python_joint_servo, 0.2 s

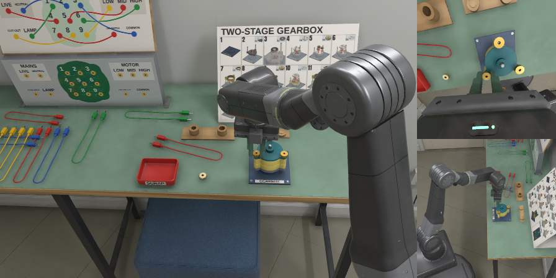R joints -17 34 83 0 63 -135, 554 81 91, 0 0 -100, -47 -88 0, 18. Torso joints 405. Base. Camera -88 352 861, 68 -15 -71, -29 -95 -8
arm.servo_j([-0.292, 0.585, 1.449, 0.001, 1.106, -2.359])
arm.gripper.move(0.018)
torso.move(0.405)
base.move(0.000, 0.000, 0.000)

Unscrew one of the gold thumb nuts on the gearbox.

arm.servo_j([-0.293, 0.586, 1.448, 0.001, 1.109, -2.664])
arm.gripper.move(0.033)
